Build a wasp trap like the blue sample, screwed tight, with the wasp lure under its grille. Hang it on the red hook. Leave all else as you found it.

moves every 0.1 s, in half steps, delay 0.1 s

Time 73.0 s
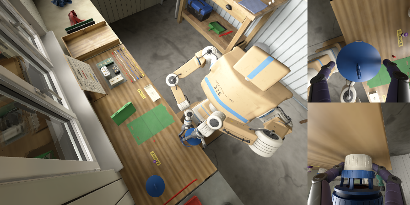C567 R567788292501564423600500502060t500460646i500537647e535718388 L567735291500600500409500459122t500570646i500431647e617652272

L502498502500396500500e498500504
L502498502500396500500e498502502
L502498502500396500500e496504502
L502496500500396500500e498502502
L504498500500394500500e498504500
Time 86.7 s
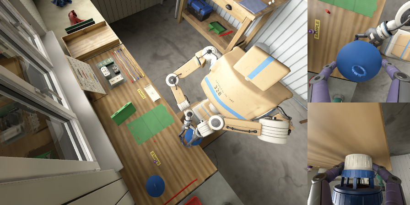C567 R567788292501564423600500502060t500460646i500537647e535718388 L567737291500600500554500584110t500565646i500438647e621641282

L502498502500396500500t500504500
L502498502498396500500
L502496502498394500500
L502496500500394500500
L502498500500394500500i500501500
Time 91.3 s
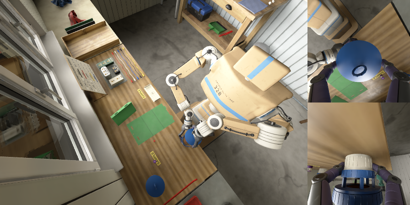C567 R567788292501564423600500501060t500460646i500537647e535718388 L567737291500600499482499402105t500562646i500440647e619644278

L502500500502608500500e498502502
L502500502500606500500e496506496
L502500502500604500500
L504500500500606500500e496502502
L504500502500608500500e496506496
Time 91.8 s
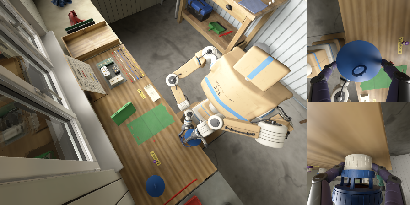C567 R567788292501564423600500501060t500460646i500537647e535718388 L567737291500600500407500462105t500562646i500440647e620644279

L502500502500608500500e494508497
L502500500500608498500
L502500500500608498500e496504502
L502500500500606500500e496508496
L502500500500608500500e496506498
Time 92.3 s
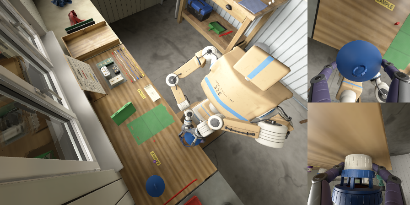C567 R567788293501564423600500501060t500460646i500537647e535718388 L567737291500600500419500559105t500562646i500440647e620644279

L502500500500606500500e494504503
L502500500500606500500e494504505
L502500500498606500500e494504505
L502500502498606500500e494506505
L502500502498606500500
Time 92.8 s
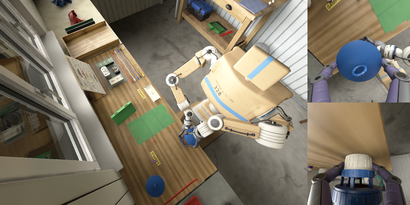C567 R567788293501564423600500501060t500460646i500537647e535718389 L567738291500600500506500600105t500562646i500440647e620644279

L502500500500604500500
L502500502500590500500
L502500502498570500500
L502500502498538500500
hold
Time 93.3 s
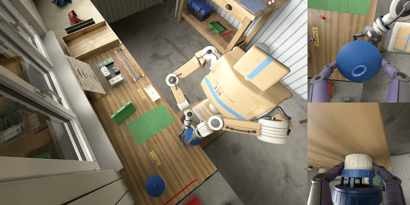C567 R567788293501564423600500501060t500460646i500537647e535719389 L567738291500600500576500565105t500562646i500440647e620642282

hold
Rt500521496i500468491 L502498502t500487502i500520502
Rt500529493i500458485 L502498502500496500500t500496501i500507501
Rt500530492i500457484 L502498502500474500500t500501500i500499500
Rt500531491i500456483 L502498502500446500500t500503500i500497500
L502498502500422502500t500505500i500495500
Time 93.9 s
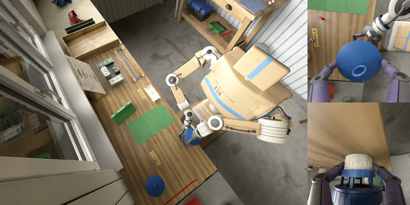C567 R567788293501564423600500502059t500461646i500537646e535719388 L567738291500600500572500569108t500564646i500439647e620642282

L502496500498404502500t500507500i500492500
L502496500498398500500t500504500i500494500
L502498502500398500500
L502498502500398500500
L502498500500398500500
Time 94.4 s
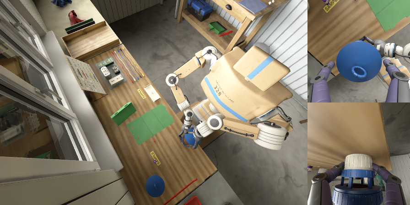C567 R567788293501564423600500502059t500461646i500537646e535719388 L567738291500600500493500600123t500570646i500431647e619646277

L502498502500398500500
L504498502500398500500
L504498502500398500500
L502498502498396500500
L502498502498396500500
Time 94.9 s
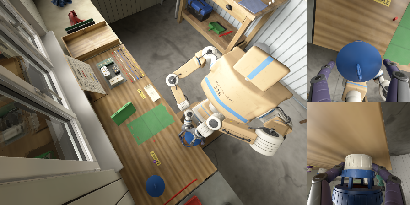C567 R567788292501564423600500502059t500461646i500537646e535719388 L567738291500600500414500551122t500570646i500431647e618651273

L502496502500398500500e493514495
L502496500500398500500e496504500
L502498502500396500500e496500504
L502498502500396500500e496502504
L502498502500398500500e498500504
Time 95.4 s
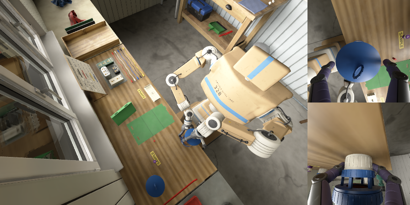C567 R567788292501564423600500502059t500461646i500537646e535718388 L567738291500600500410500456122t500570646i500431647e616653272

L502498502500398500500
L504498502500396500500e498502502
L504498500500396500500
L502496502500396500500e498502502
L502498502500398500500e498498504
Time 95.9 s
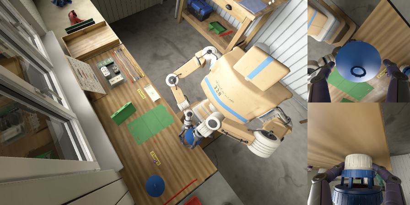C567 R567788293501564423600500502059t500461646i500537646e535719388 L567738291500600500487500401122t500570646i500431647e616654271

L504498502500398500500e496502502
L502498500500396500500e498500502
L502498500500398500500
L502498502500396500500e498502502
L502498502500398500500e500496504
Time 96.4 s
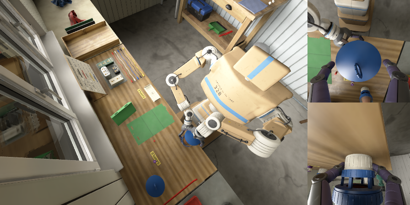C567 R567788292501564423600500502059t500461646i500537646e535718388 L567738291500600500575500434122t500570646i500431647e616653271

L504496502498396500500
L504496502498400500500e496512496
L502498500500412502500
L502498500500434502500t500495500i500505500e500498502
L502498502500462500500
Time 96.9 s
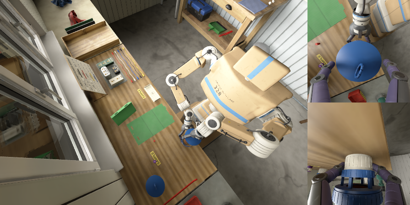C567 R567788293501564423600500502059t500461646i500537646e535719388 L567738291500600500598500519122t500570646i500431647e616655271

Li500505500
Lt500497500i500504500
Li500505500
Lt500498500
Lt500501500i500505500
Lt500490502i500515502
